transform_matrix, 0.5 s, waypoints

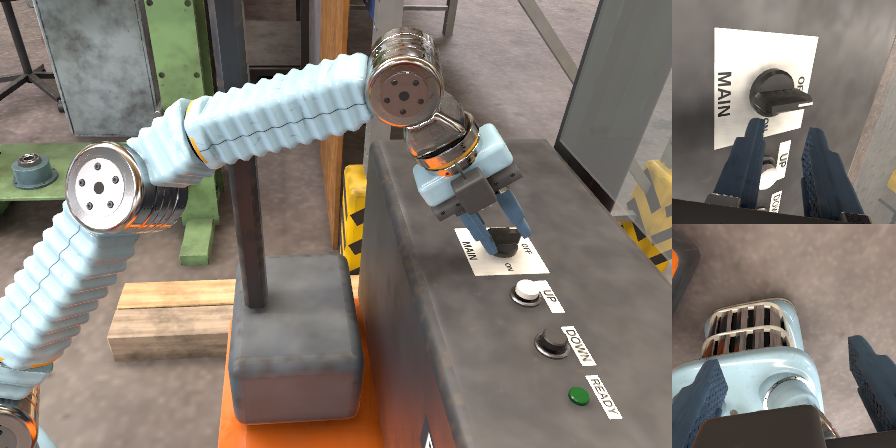R 424 -202 915, 0 0 -100, 0 -100 0, 94. L 471 668 907, 45 40 -80, 60 53 60, 30. Camera 623 171 1267, -50 63 -60, 77 64 3
right matrix: 1.000 0.000 -0.002 0.424 0.000 -1.000 -0.001 -0.202 -0.002 0.001 -1.000 0.915; gripper: 0.094
left matrix: -0.665 0.597 0.448 0.471 0.746 0.534 0.397 0.668 -0.002 0.599 -0.801 0.907; gripper: 0.030

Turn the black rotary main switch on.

right matrix: 1.000 0.000 -0.001 0.424 0.000 -1.000 0.000 -0.202 -0.001 0.000 -1.000 0.915
left matrix: -0.672 0.592 0.446 0.465 0.741 0.535 0.406 0.683 0.002 0.603 -0.798 0.904
